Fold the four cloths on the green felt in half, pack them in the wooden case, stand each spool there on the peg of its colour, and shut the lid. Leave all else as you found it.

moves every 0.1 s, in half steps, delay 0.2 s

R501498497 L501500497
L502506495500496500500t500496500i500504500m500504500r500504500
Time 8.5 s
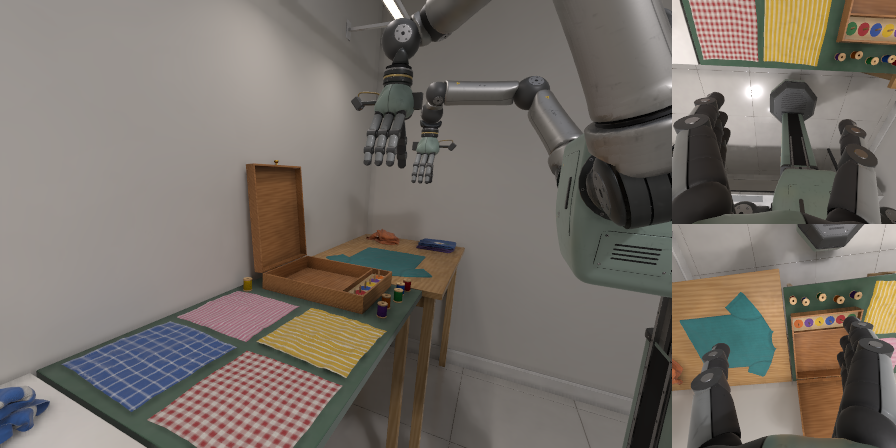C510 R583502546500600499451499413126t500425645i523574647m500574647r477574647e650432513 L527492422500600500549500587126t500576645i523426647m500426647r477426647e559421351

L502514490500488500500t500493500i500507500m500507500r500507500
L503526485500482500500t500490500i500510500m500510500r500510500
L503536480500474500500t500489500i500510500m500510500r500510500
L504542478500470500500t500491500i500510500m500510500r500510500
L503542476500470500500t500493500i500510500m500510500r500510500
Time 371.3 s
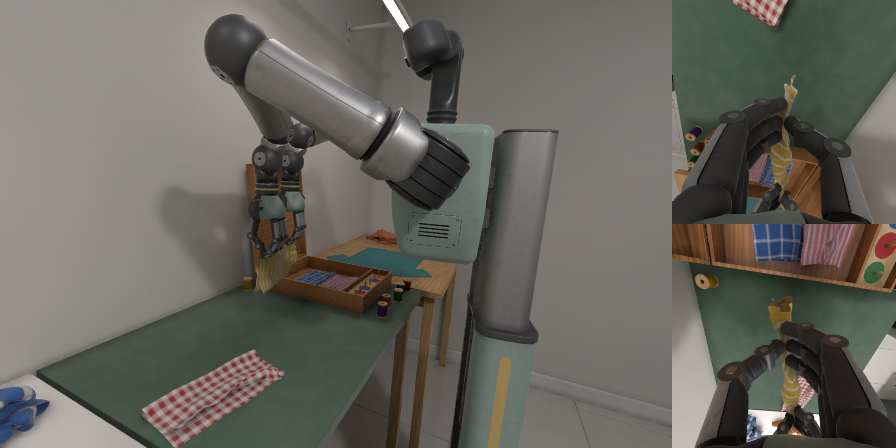C510 R466552496500600500597500475000t500492644i523506646m500509646r477507646e514456547 L456553456501600500403500525000t500509644i523494646m500491646r477491646e459456385

R469496536501488502500 L487498531500488500500
R472498533500490500500 L486498530500488500500
R477498525500490500500 L489498526500490500500
R483500520503492501500 L493498517501494502500
R489498513 L497498511501496502500
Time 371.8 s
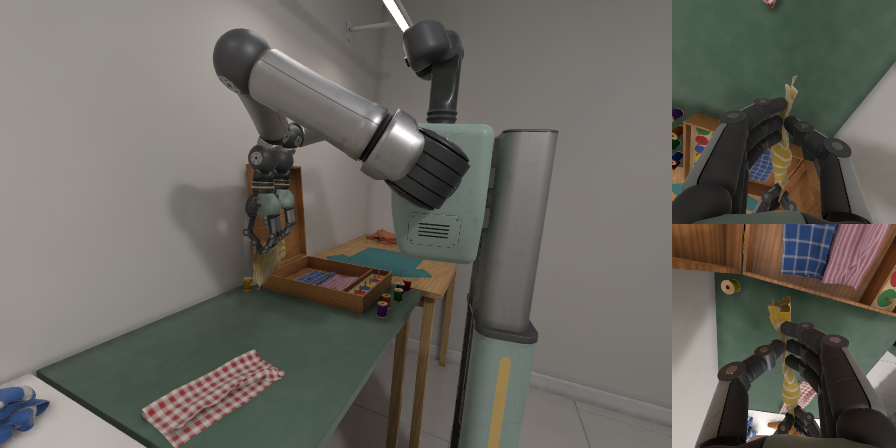C510 R457552506500600500599500486000t500492644i523506646m500509646r477507646e515457548 L451553465500600500401500514000t500509644i523494646m500491646r477491646e459457394

R496498505 L500498504
R500498500500498500500
hold
R502498499500500500500 L501500497
hold
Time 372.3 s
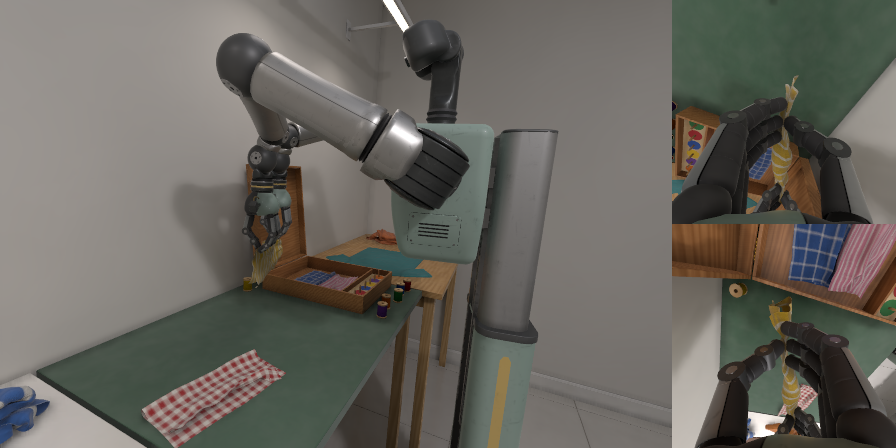C510 R455552509500600500599500489000t500492644i523506646m500509646r477507646e514457548 L450553468500600500401500511000t500509644i523494646m500491646r477491646e459458397

hold
R503498496
L503498496
R503498496
L501498497
hold
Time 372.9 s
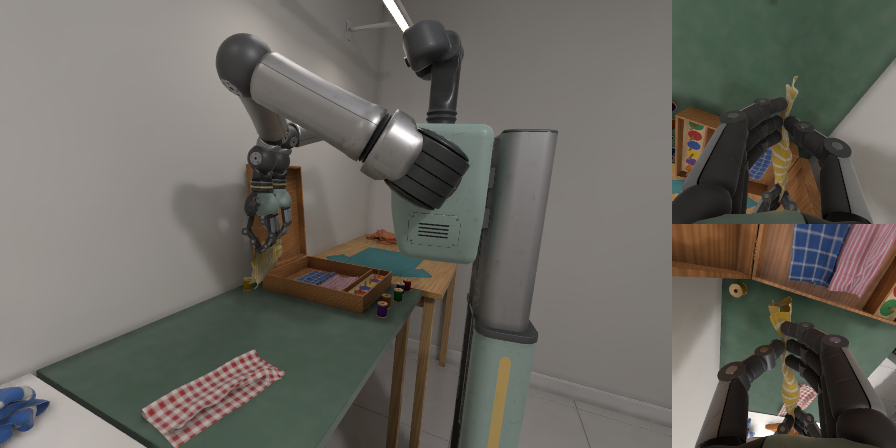C510 R455552509500600500599500489000t500492644i523506646m500509646r477507646e514457548 L450553468500600500401500512000t500509644i523494646m500491646r477491646e459458397

hold
hold
B500499498
B500497490
B501492475
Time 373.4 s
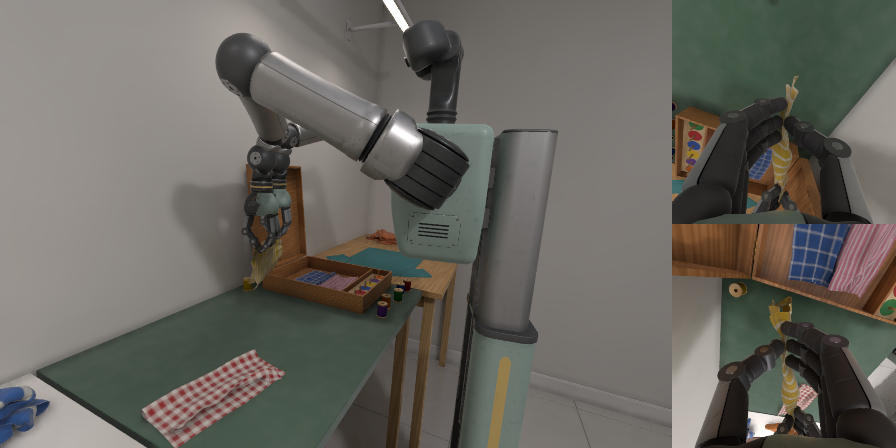C510 R455552509500600500599500489000t500492644i523506646m500509646r477507646e514457548 L450553468500600500401500512000t500509644i523494646m500491646r477491646e459458397

B502487459
B502483446
B502480436
B502479432
R505498497 B502480434
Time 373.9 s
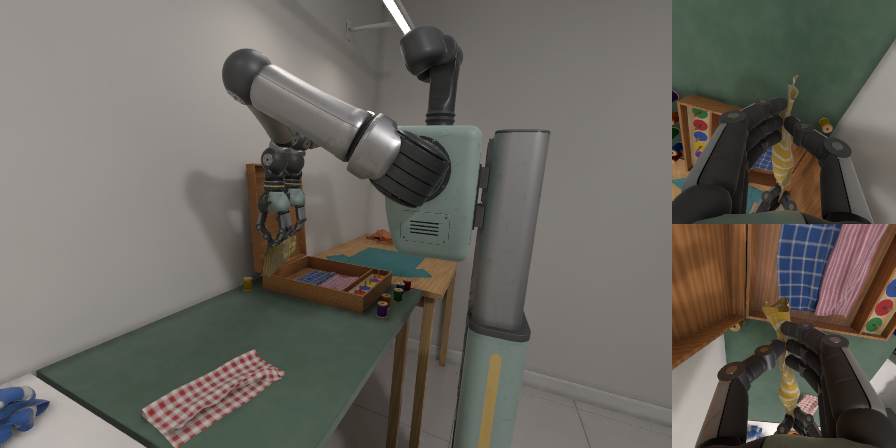C510 R467552530500600501597500475000t500492644i523506646m500509646r477507646e529457558 L457553490500600501403500525000t500509644i523494646m500491646r477491646e457458415

B501481439
B501485449
B501489461
B501493476
hold
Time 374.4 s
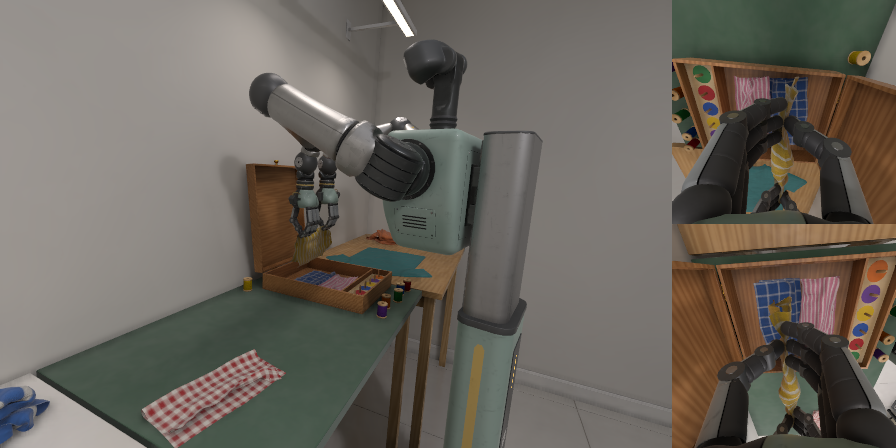C510 R496552561500600500589500454000t500492644i523506646m500509646r477507646e563457575 L477553524500600500412500547000t500509644i523494646m500491646r477491646e458458452

hold
hold
hold
hold
hold
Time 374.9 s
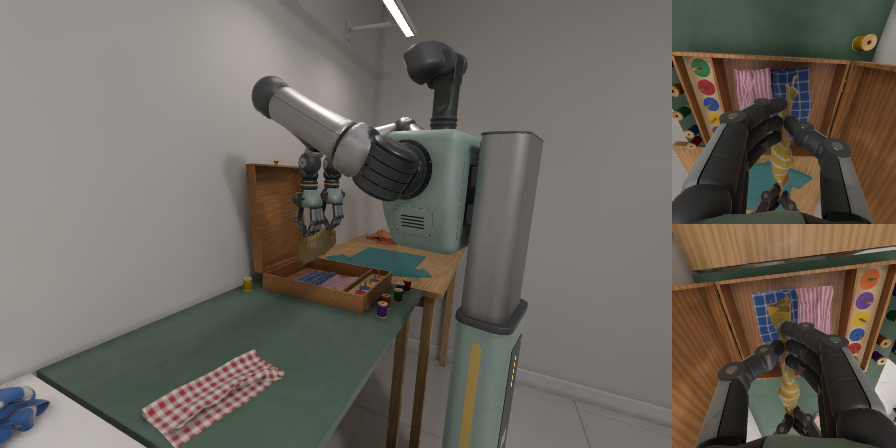C510 R498552563500600500588500452000t500492644i523506646m500509646r477507646e568457576 L478553527500600501413500549000t500509644i523494646m500491646r477491646e459458458

hold
hold
R500498496
hold
hold
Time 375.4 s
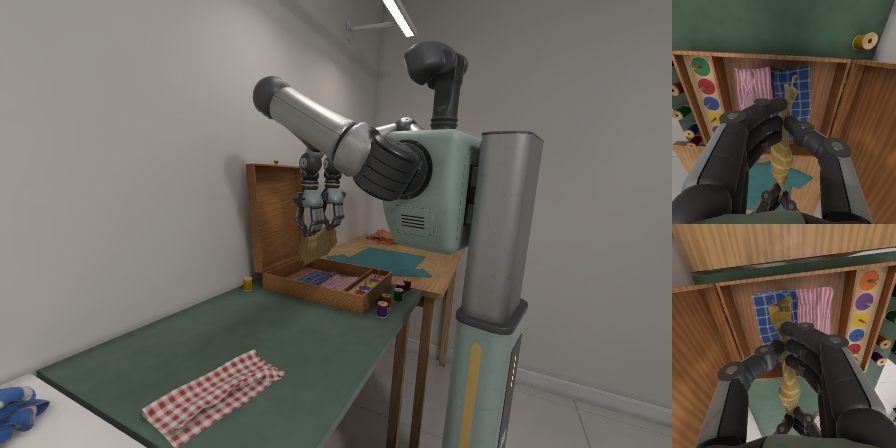C510 R499552563500600500588500452000t500492644i523506646m500509646r477507646e569457576 L479553527500600500413500549000t500509644i523494646m500491646r477491646e459458459

L501498497
hold
hold
hold
R493498504 L495500503
R485500510501500502500 L487500509501500502500
